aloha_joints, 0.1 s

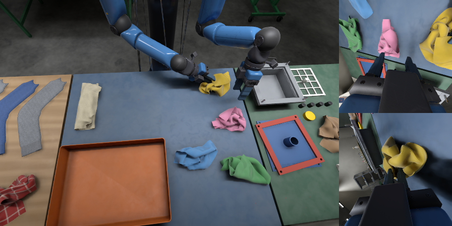R joints -58 -1 89 43 -44 36, 258 269 40, -3 85 -53, 2 -53 -85, 15. L joints 29 -7 132 10 -106 -115, 395 348 143, 34 -1 -94, -94 1 -34, 59. Torso joints 706. Base. Camera 738 10 704, -39 5 -92, 0 100 6
[0.509, -0.129, 2.296, 0.180, -1.857, -2.014, 0.63, -1.013, -0.014, 1.550, 0.750, -0.761, 0.636, 0.16, 0.706, 0.000, 0.000, 0.000]

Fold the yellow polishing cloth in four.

[0.509, -0.129, 2.296, 0.180, -1.857, -2.014, 0.63, -1.018, -0.009, 1.544, 0.748, -0.758, 0.640, 0.00, 0.706, 0.000, 0.000, 0.000]
